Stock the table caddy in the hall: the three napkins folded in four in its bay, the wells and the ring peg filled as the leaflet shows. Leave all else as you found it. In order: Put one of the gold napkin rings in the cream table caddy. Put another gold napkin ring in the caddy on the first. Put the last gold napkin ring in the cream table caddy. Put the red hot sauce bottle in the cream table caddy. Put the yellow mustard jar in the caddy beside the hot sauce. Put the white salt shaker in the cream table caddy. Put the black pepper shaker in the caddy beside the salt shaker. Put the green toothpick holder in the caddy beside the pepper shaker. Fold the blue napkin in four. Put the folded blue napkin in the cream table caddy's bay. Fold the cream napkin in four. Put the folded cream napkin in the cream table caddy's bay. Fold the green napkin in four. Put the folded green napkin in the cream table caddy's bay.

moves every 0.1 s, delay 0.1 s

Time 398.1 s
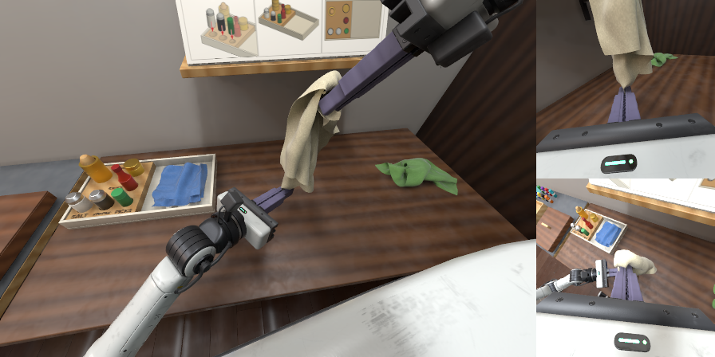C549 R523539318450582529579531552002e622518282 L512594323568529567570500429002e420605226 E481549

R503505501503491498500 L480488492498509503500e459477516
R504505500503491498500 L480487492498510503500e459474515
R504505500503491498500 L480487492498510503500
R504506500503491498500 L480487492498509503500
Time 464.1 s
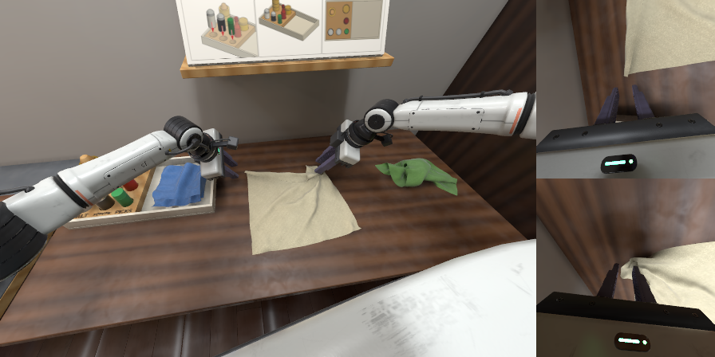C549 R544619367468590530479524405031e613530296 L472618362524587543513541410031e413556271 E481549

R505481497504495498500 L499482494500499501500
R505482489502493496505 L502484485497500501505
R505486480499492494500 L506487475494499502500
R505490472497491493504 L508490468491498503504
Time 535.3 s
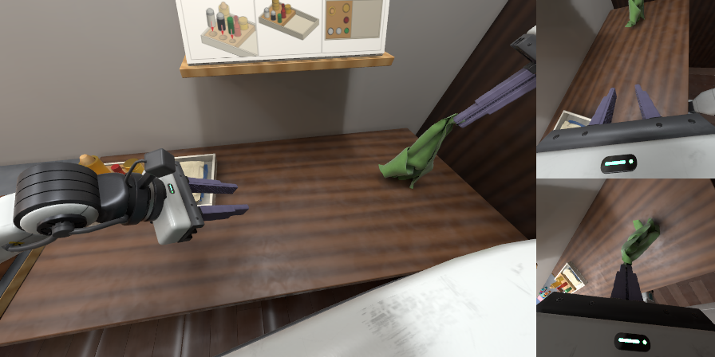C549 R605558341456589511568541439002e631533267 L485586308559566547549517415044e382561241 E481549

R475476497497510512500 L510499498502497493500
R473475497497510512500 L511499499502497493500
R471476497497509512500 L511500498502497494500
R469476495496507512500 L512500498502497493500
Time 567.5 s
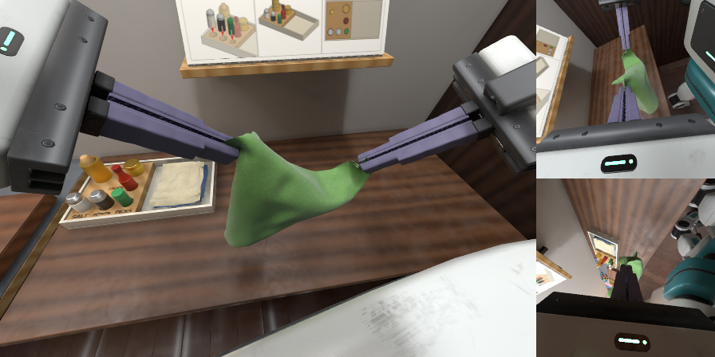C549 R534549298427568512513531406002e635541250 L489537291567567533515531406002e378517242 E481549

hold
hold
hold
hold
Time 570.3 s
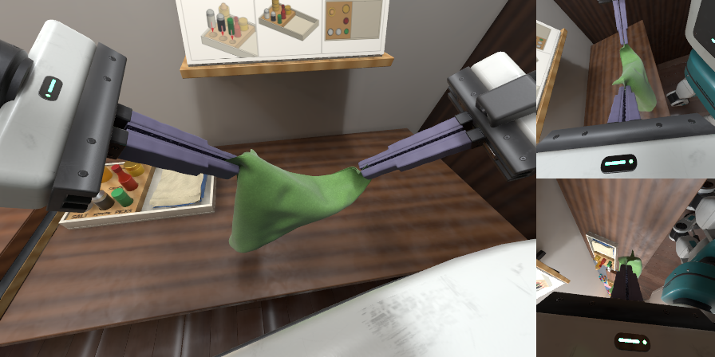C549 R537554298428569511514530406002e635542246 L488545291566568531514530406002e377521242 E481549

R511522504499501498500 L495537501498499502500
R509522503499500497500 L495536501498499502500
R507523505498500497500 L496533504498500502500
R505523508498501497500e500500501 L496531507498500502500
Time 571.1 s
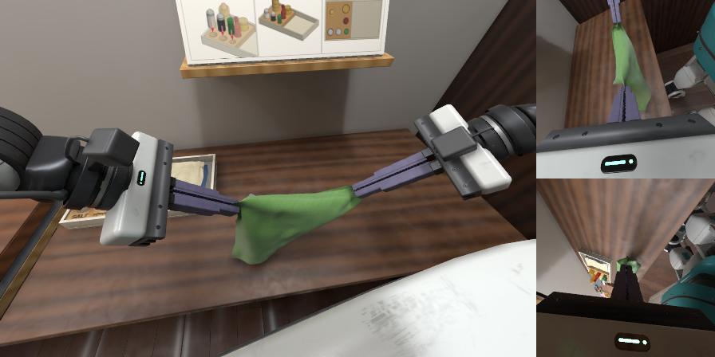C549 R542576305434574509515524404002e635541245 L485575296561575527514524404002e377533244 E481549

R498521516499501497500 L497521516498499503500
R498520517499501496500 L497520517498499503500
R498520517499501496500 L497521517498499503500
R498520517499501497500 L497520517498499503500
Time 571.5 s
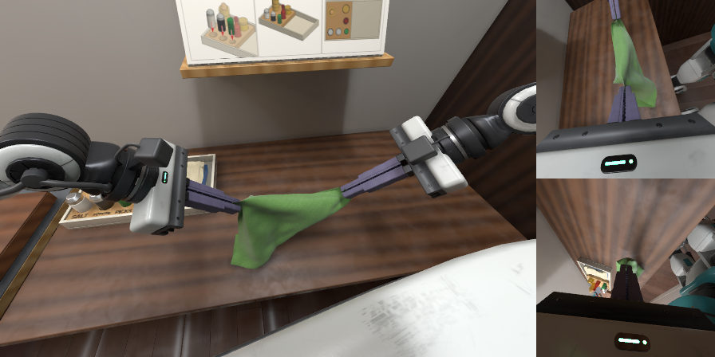C549 R541584311437577508515521403002e635538251 L484584302558578526514522403002e380536248 E481549

R498521517499501497500 L497520517498499503500
R497521517499501496500 L497520517498499503500e509503511
R497520517499501496500 L497520517498499503500e509502511
R498520517499501496500 L497520517498499503500
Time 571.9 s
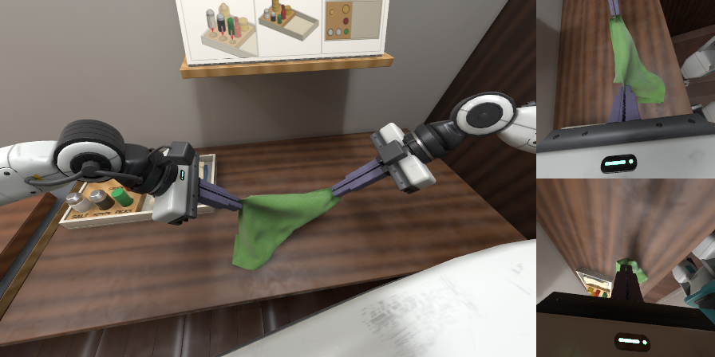C549 R540594318441581506515519403002e633536261 L482593310554581523514519403002e384539252 E481549

R498520517499501496500 L497520517498499502500
R497519517498501497500 L497520517497500503500
R497519517498501496500 L497520516496500503500
R498520517498501496500 L498520517496499503500
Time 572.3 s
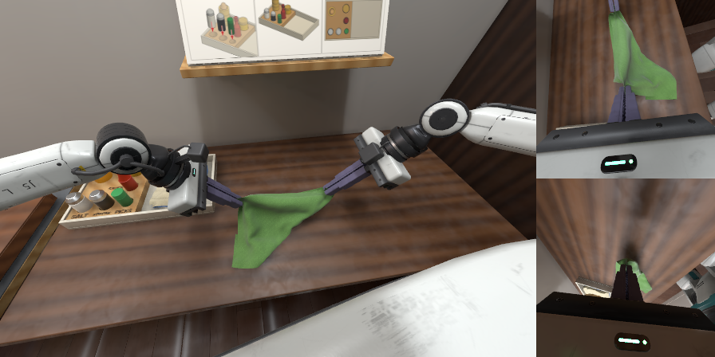C549 R539602326446584505515515402002e630535272 L481602317550584520514515402002e388541258 E481549

R498520517497501496500 L497520517497499503500
R498520516497501496500 L497520516497499503500
R498518516498500496500e487498522 L497519516496499503500
R498516515498500497500e488498519 L498517515496499503500
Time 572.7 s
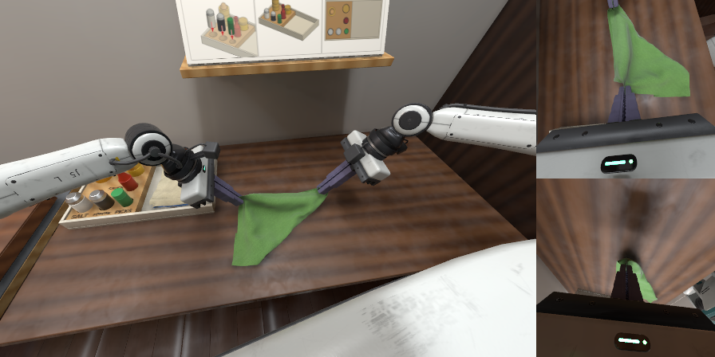C549 R538612334452588501515509402002e622534285 L480612326546588515514509401002e397545264 E481549

R498513513e489500516 L498515513497500502500
R498511510499501499500 L498514510496500502500
R499507508500501500500 L498510508496499502500
R499505506 L499508506497499502500
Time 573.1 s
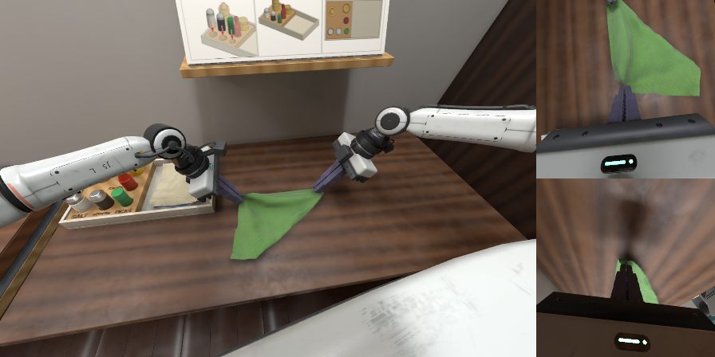C549 R537618340454589499515506401002e619535290 L479619331543590509514503401002e403547268 E481549

R500503504500500501500 L499506504498500501500
R500502503 L500504503
L500502502499500500500
L500501500
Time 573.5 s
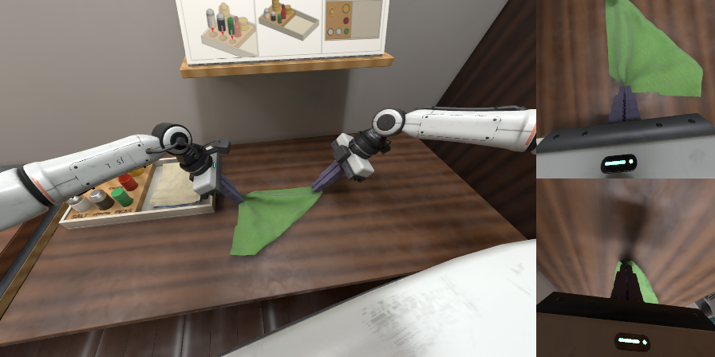C549 R537619341453588499514507401002e618535291 L479621333542591506514500401002e406548270 E481549

hold
hold
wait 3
L500500503500500500510
L499500505500500500518
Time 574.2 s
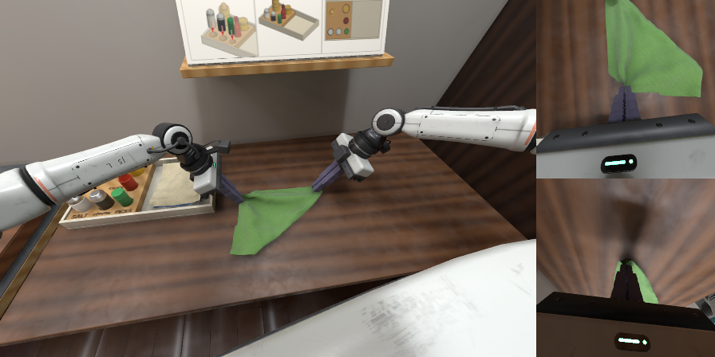C549 R537619341453588499514507401002e618535291 L479621333541591506515500401002e406548270 E481549

L499500506
L499499506500500500529
L499499506
L499499505500500500517
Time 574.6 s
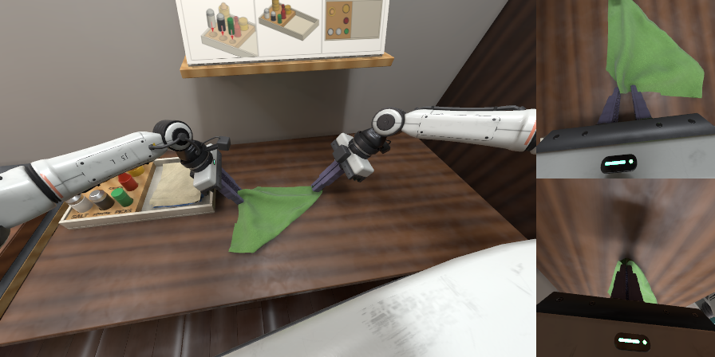C549 R537619341453588499514507401002e618535291 L478621335542591506515500401032e407549270 E481549

L499500505
L500500505
L500500503
hold
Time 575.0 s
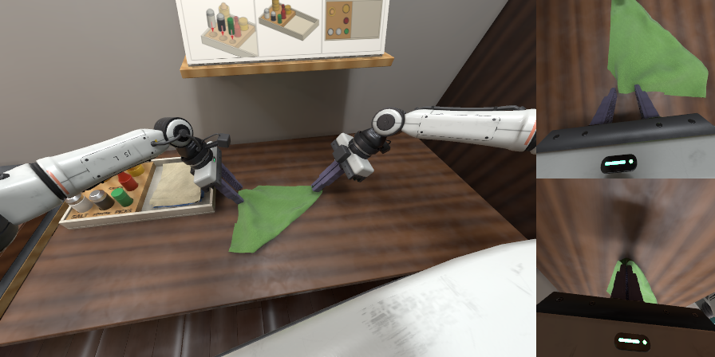C549 R537619341453588499514507401002e618535291 L478621338542591506514500401042e409549271 E481549

hold
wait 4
L500497500500500500497
L501495499500500500495
L502494498
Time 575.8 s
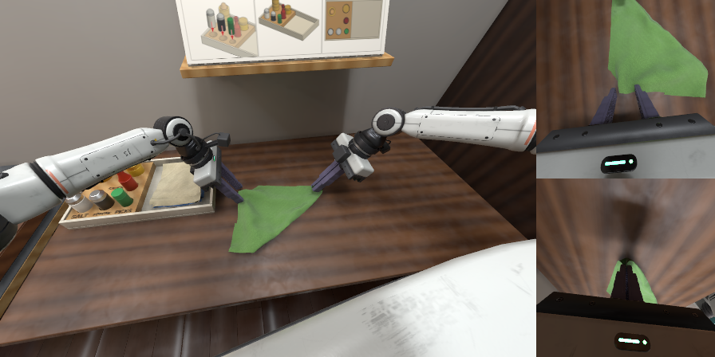C549 R537619341453588499514507401002e618535291 L478620337542591506515500401042e409548271 E481549

L504496496
L505499495
L506502495
L504504497
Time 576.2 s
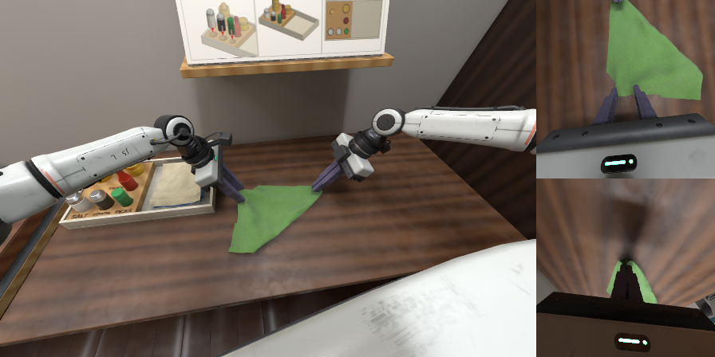C549 R537619341453588499514507401002e618535291 L480619336542591506515500401037e408547271 E481549

L502505499
hold
L501501500500500500497
L500500500500500500496
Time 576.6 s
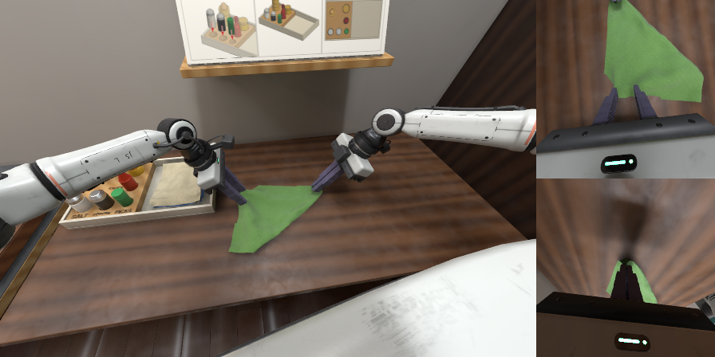C549 R537619341453588499514507401002e618535291 L481620335542591506515500401037e409548271 E481549

L500500500500500500508
hold
hold
hold
hold
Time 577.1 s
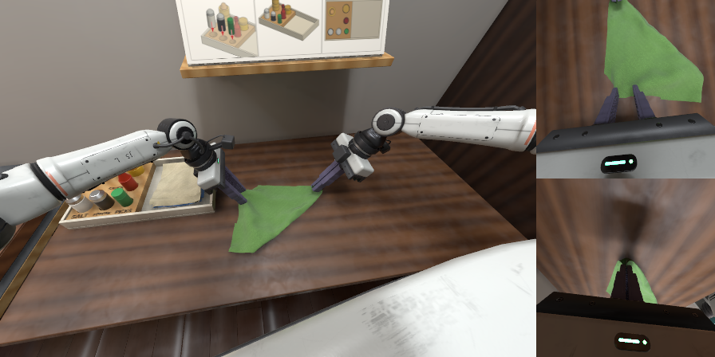C549 R537619341453588499514507401002e618535291 L481620335542591506515500401035e409548271 E481549

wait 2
L500501499
L499503499
L499504499
L500504500
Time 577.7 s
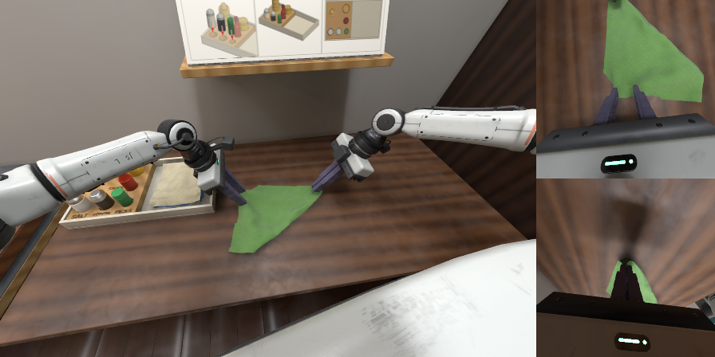C549 R537619341453588499514507401002e618535291 L481621335542591506515500401035e409548271 E481549

L502504500
L503504500
L502504501500500500495
L501504500
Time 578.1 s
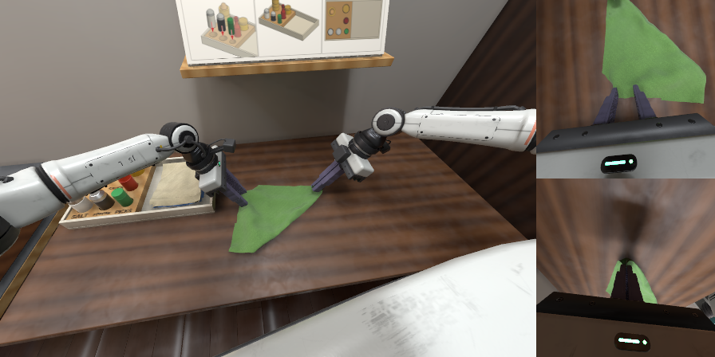C549 R537619341453588499514507401002e618535291 L481622335542591506514500401035e409549271 E481549

L501505500
hold
hold
hold
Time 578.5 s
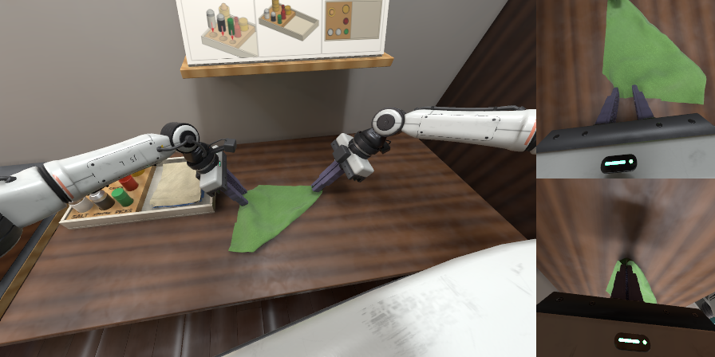C549 R537619342453588499514507401002e618535291 L482622335542591506514500401031e410550272 E481549

L500504500500500501495
hold
hold
hold
L500505500500500500494
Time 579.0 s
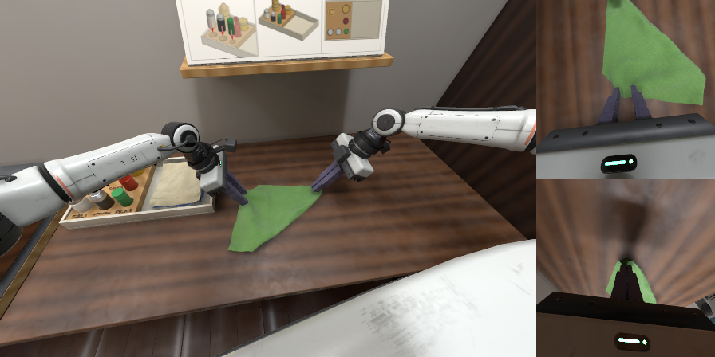C549 R537619341453588499514507401002e618535291 L482622335541591506514500401026e410549272 E481549

hold
hold
hold
L499505499500500500495
hold
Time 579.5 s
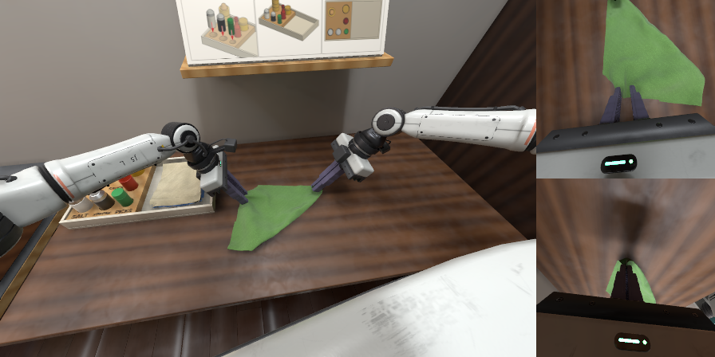C549 R537619341453588499514507401002e618535291 L482622335541591506514500401020e410549272 E481549

hold
hold
L500505499500500501494
hold
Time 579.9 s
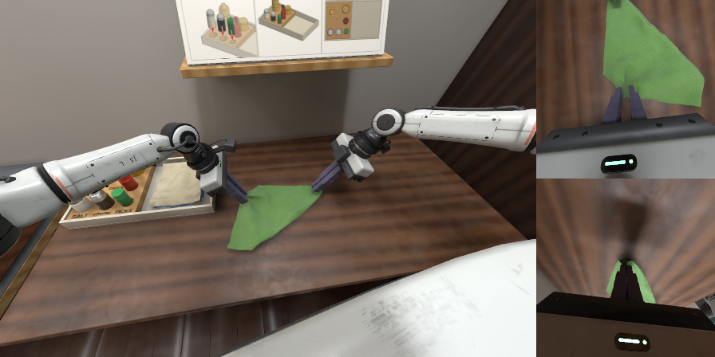C549 R537619341453588499514507401002e618535291 L482622335542591506514500401010e409550272 E481549

L499505500
hold
L499505500500500500497
hold
hold
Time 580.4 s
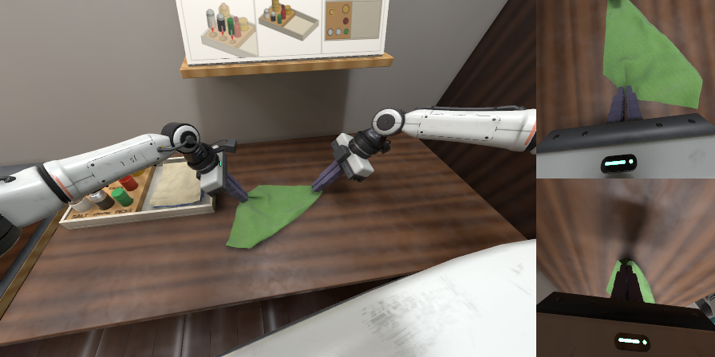C549 R537619341453588499514507401002e618535291 L482622335542591507514501401006e409549272 E481549

hold
hold
hold
hold
hold
hold
L500506499
hold
L499505499
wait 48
R500499500 L499504499
R500497500 L499501499
R500494500 L499495499500500500495
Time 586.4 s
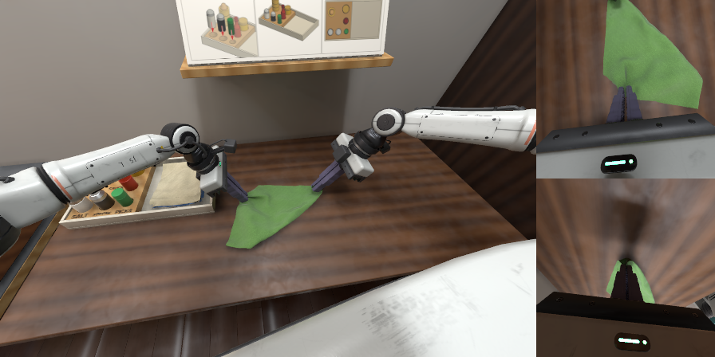C549 R537619341453588499514507401002e618535291 L482622335542591507514501401006e409549271 E481549

R500491500500499500500 L499489499
R500487498500499501500 L500482498501500498500
R501483497500500502500 L501478496502500497500
R501478496501500502500 L501475494503500497500
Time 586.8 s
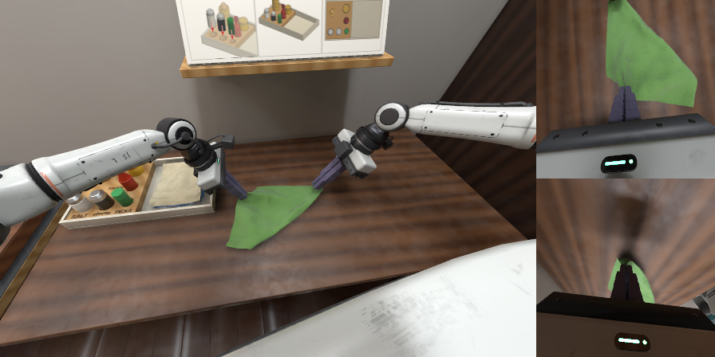C549 R537615341452588499515507401002e619534290 L482618335543590507514501401002e407547271 E481549

R501474494501500502500 L501471492504500498500
R501472493501499503500 L501470491504500497500
R502472493501499503500 L501470492504500497500
R501473493501500503500 L501470492503500497500
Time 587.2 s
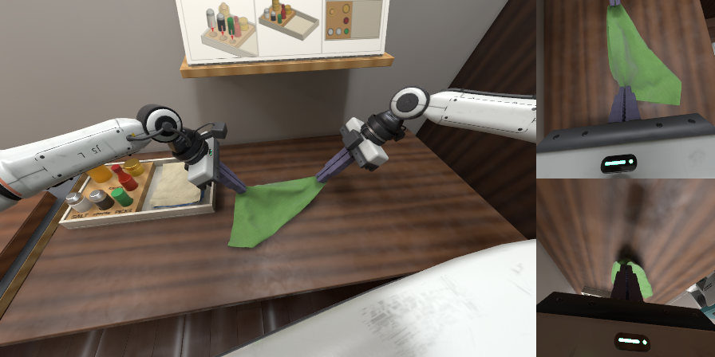C549 R537604339449586501515510402002e623533284 L482605331546588513515507401002e400543267 E481549

R501473493502500503500 L501470491503501497500
R502472492502499503500 L501471490503501497500
R502472491501499503500 L501470490504501497500
R501472489501499503500 L501471489504501497500
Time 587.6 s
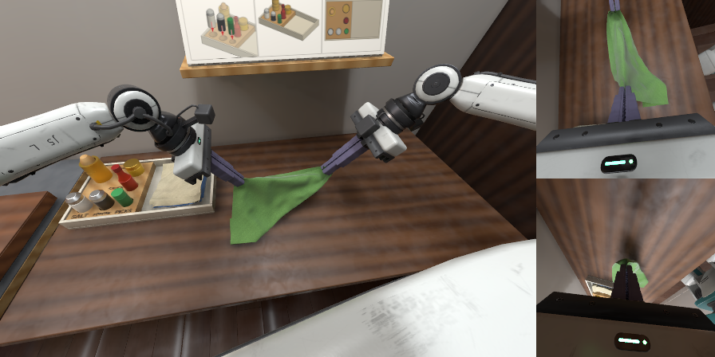C549 R538591335445584503515514402002e626533278 L482592327550585517515511402002e394538263 E481549

R501472488502500504500 L502472488503501497500
R502472487502500504500 L502472487503500497500
R502473487502499504500 L502472487503500497500
R502475487501499503500 L502474488503501497500
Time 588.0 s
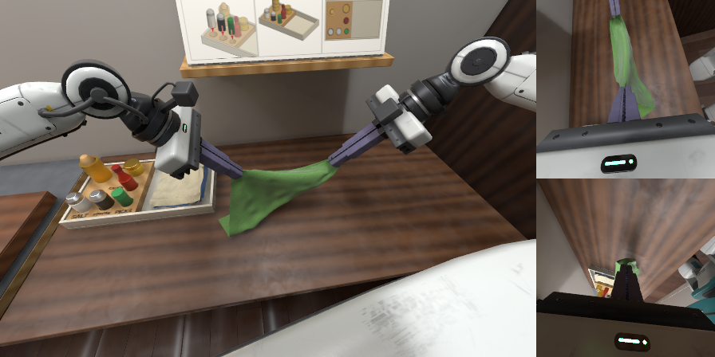C549 R539578330441580506514518403002e629533272 L483579322554581522515517402002e389534259 E481549

R502477489501499503500 L502477489502501497500e493490492
R501483491501499503500 L502483492501501498500
R500490494 L501489495501501499500
R500495498 L501495497501500499500
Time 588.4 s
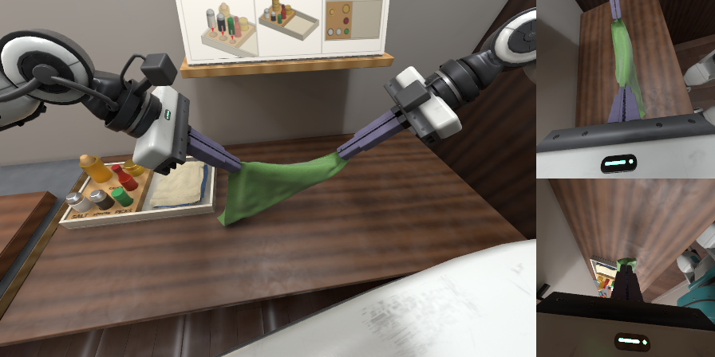C549 R540569325437578507515520403002e631534267 L484569317557578524515519403002e386530256 E481549

hold
hold
hold
hold
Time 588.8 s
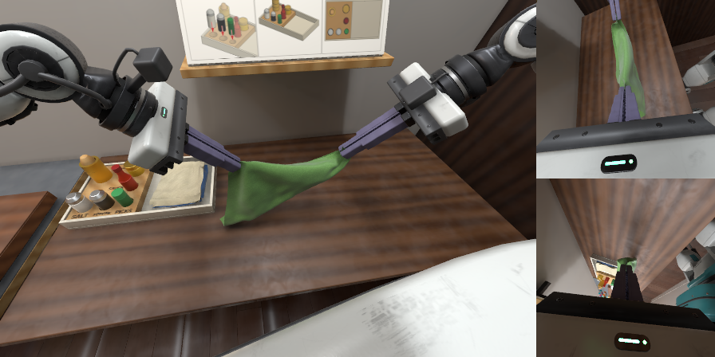C549 R539567325437577507515520403002e632534267 L484568316558578525515520403002e386530255 E481549

hold
hold
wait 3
R501498505502500501500 L500498505502500500500
R501495510504500502500 L500495511504500500500
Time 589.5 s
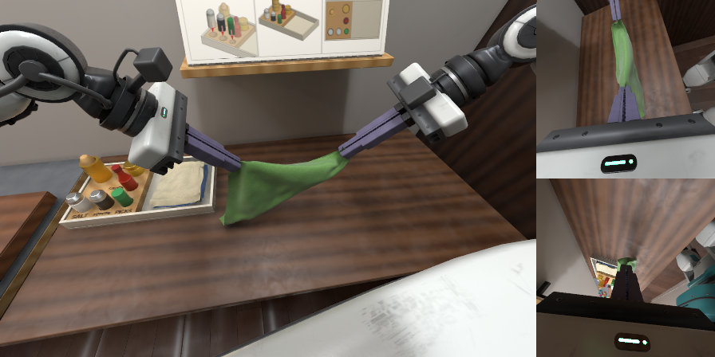C549 R539567325437577507515521403002e631534267 L484568317558577525515520403002e386530255 E481549

R502492518506500502500 L501491518506501500500
R502489525508500503500 L502488524508501500500
R502489529509500503500 L502488529510500499500
R501490530509500503500 L501490530511500499500
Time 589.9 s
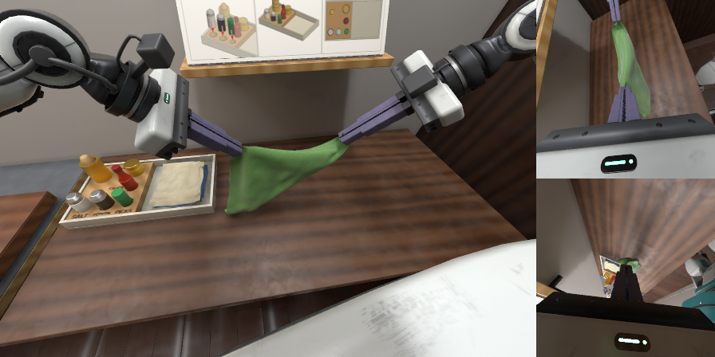C549 R540563334434573514514531406002e631533268 L485563326559574532514530406002e388529257 E481549

R499494530509500502500 L499495530510500500500
R498500529508500502500 L497499529508500501500
R497505526506500502500 L497504525506500501500
R497508522505501501500 L497508521505500500500
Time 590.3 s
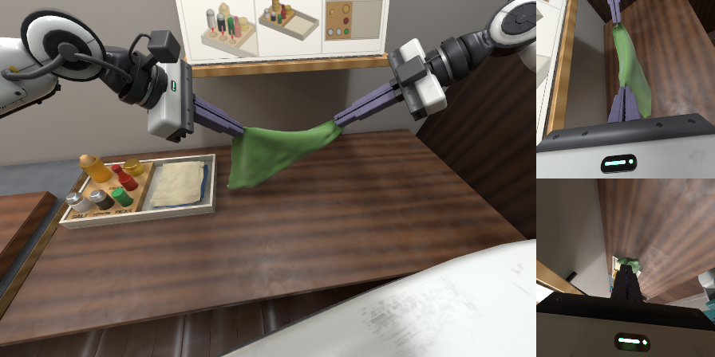C549 R540562347431569522514542410002e629532272 L484562339559570541513542410002e391530260 E481549

R498512514 L497513514
R499516506501501499500 L499517506500499501500
R500519499498501498500 L501520499498499501500
R501522494497501498500 L501521494497499501500
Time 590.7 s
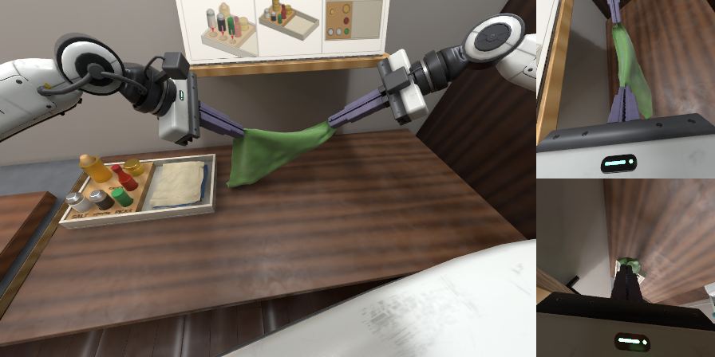C549 R539568352432569525513545412002e628532274 L484568344558569543513544411002e392534262 E481549

R502522490496500498500 L500522490496499501500
R502522486495500497500 L501522487495499501500
R503523484495501497500 L502523484494499502500e499502499
R503523483495501496500 L503523482493500502500
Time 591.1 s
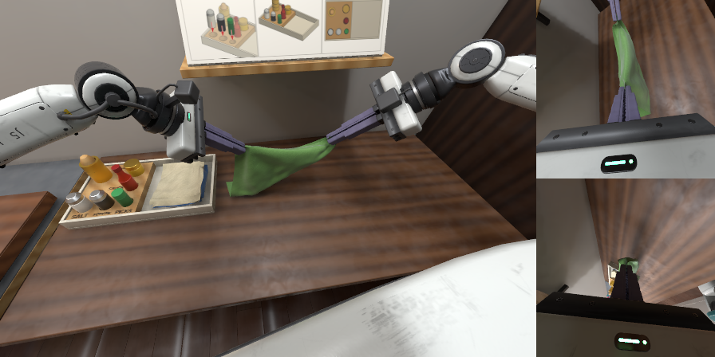C549 R540578347435573521514538409002e629533273 L484578339556573539514539409002e392537261 E481549

R503522482494501496500 L503522482493500502500
R503523482494501496500 L503523482493499502500
R503523482494500497500 L503523482494499502500
R502522482494500497500 L503522482494500502500
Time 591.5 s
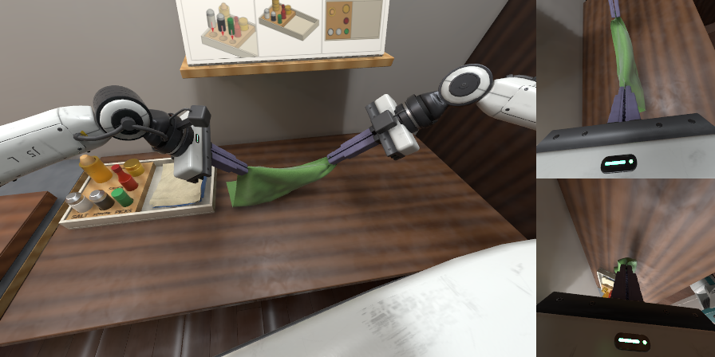C549 R541588339439578515514530406002e630534271 L485588331553578532514529405002e392538261 E481549

R503522482495501496500 L502522482494499502500
R503522481495501496500 L503522481494499501500
R503522481495501496500 L503521481494500502500
R503521481495501496500 L503521481494500502500
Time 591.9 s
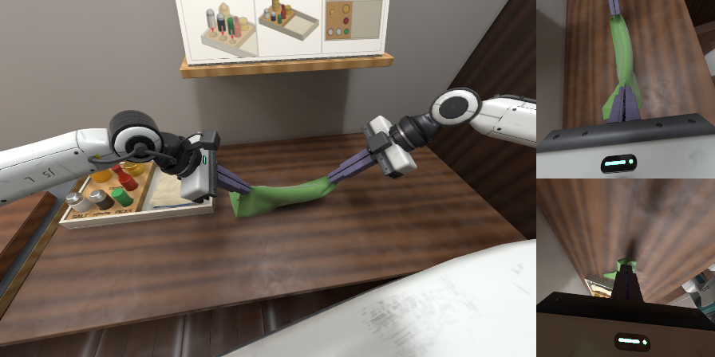C549 R542598331444582510514521403002e631535269 L486598323551582525514521403002e392541261 E481549

R503520480495500496500 L504521480494499502500
R503520480495500496500 L503520479494499503500e501501501
R503520480495500496500 L503520479494500503500
R503520480496500496500 L503520480494500503500
